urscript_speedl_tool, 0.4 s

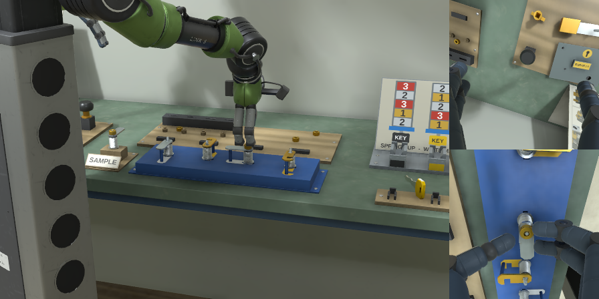R 41 490 1330, -1 100 -3, -18 -3 -98, 18, tips 0 -18 130, 12 17 131, -12 17 131. L -368 337 1613, 14 99 -2, -98 15 10, 126, tips 0 75 145, 12 -74 147, -12 -74 147. Base. Camera 552, -1 35 94, 100 1 0

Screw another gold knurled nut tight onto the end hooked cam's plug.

speedl(in_tool([0.072, -0.165, -0.010, 0.02, 0.03, -1.02]), a=5) # right
rq_move(218) # right
set_thumb([0.000, 0.000, 0.000]) # right
set_index([0.000, 0.000, 0.000]) # right
set_middle([0.000, 0.000, 0.000]) # right
speedl(in_tool([0.001, 0.000, 0.000, 0.00, 0.00, 0.00]), a=5) # left
rq_move(0) # left
set_thumb([0.000, 0.000, 0.000]) # left
set_index([0.000, 0.000, 0.000]) # left
set_middle([0.000, 0.000, 0.000]) # left
set_base([0.000, 0.000, 0.000])
